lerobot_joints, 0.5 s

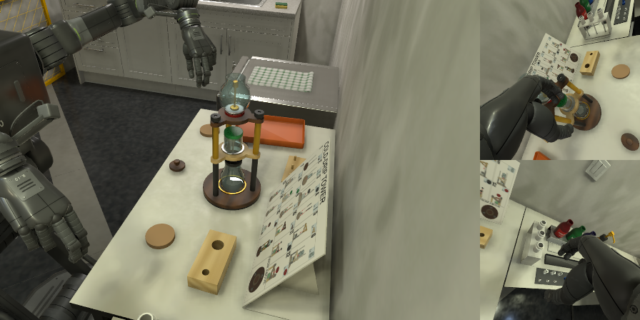R joints 83 62 -60 130 -115 106 -103, 399 -268 342, 0 0 -100, 94 -34 0, 69, tips 16 5 124, 21 90 125, 4 89 125, -10 40 66, -21 39 60. L joints 117 76 -97 106 110 -70 -15, 422 322 375, 1 1 -100, -71 71 0, 50, tips 15 -15 125, 24 -80 125, 6 -79 126, -10 -40 66, -21 -39 59. Torso joints 379. Base. Camera 754 -564 803, -17 78 -61, 97 24 4
{"right_j1.pos": 82.6, "right_j2.pos": 62.3, "right_j3.pos": -59.5, "right_j4.pos": 130.4, "right_j5.pos": -115.4, "right_j6.pos": 105.6, "right_j7.pos": -102.9, "right_grip.pos": 72, "right_thumb_x.pos": 15.5, "right_thumb_y.pos": 5.2, "right_thumb_z.pos": 124.3, "right_index_x.pos": 21.1, "right_index_y.pos": 89.9, "right_index_z.pos": 125.2, "right_middle_x.pos": 3.6, "right_middle_y.pos": 89.4, "right_middle_z.pos": 124.9, "right_ring_x.pos": -9.9, "right_ring_y.pos": 40.2, "right_ring_z.pos": 66.3, "right_little_x.pos": -21.4, "right_little_y.pos": 39.2, "right_little_z.pos": 59.8, "left_j1.pos": 116.9, "left_j2.pos": 76.3, "left_j3.pos": -97.0, "left_j4.pos": 106.2, "left_j5.pos": 109.7, "left_j6.pos": -70.2, "left_j7.pos": -14.5, "left_grip.pos": 52, "left_thumb_x.pos": 15.3, "left_thumb_y.pos": -14.7, "left_thumb_z.pos": 124.7, "left_index_x.pos": 23.6, "left_index_y.pos": -80.0, "left_index_z.pos": 125.3, "left_middle_x.pos": 6.3, "left_middle_y.pos": -79.1, "left_middle_z.pos": 125.6, "left_ring_x.pos": -10.1, "left_ring_y.pos": -40.2, "left_ring_z.pos": 66.1, "left_little_x.pos": -21.3, "left_little_y.pos": -39.0, "left_little_z.pos": 59.4, "t1.pos": 378.9, "forward.pos": 0.0, "left.pos": 0.0, "turn_left.pos": 0.0}

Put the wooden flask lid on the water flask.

{"right_j1.pos": 82.6, "right_j2.pos": 62.3, "right_j3.pos": -59.5, "right_j4.pos": 130.4, "right_j5.pos": -115.5, "right_j6.pos": 105.7, "right_j7.pos": -102.9, "right_grip.pos": 72, "right_thumb_x.pos": 15.4, "right_thumb_y.pos": 5.4, "right_thumb_z.pos": 124.3, "right_index_x.pos": 21.1, "right_index_y.pos": 89.8, "right_index_z.pos": 125.2, "right_middle_x.pos": 3.6, "right_middle_y.pos": 88.8, "right_middle_z.pos": 125.7, "right_ring_x.pos": -10.4, "right_ring_y.pos": 39.9, "right_ring_z.pos": 66.2, "right_little_x.pos": -21.2, "right_little_y.pos": 39.2, "right_little_z.pos": 59.9, "left_j1.pos": 104.4, "left_j2.pos": 88.7, "left_j3.pos": -101.7, "left_j4.pos": 117.5, "left_j5.pos": 103.6, "left_j6.pos": -57.0, "left_j7.pos": -20.5, "left_grip.pos": 40, "left_thumb_x.pos": 15.4, "left_thumb_y.pos": -22.3, "left_thumb_z.pos": 124.2, "left_index_x.pos": 23.6, "left_index_y.pos": -72.5, "left_index_z.pos": 125.4, "left_middle_x.pos": 6.2, "left_middle_y.pos": -72.8, "left_middle_z.pos": 125.1, "left_ring_x.pos": -10.0, "left_ring_y.pos": -40.2, "left_ring_z.pos": 65.0, "left_little_x.pos": -21.7, "left_little_y.pos": -39.3, "left_little_z.pos": 59.4, "t1.pos": 379.0, "forward.pos": -0.1, "left.pos": 0.0, "turn_left.pos": 0.0}
